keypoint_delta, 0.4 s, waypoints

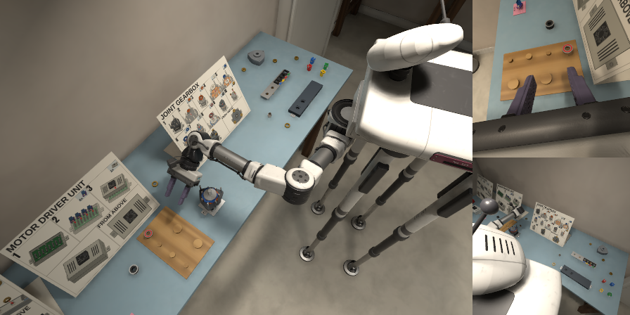R -227 969 438, -42 63 -65, -84 0 54, 48. Base. Camera 1968, -1 85 53, 100 1 0

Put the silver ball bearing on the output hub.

R437535461484498503490497511 B500500500
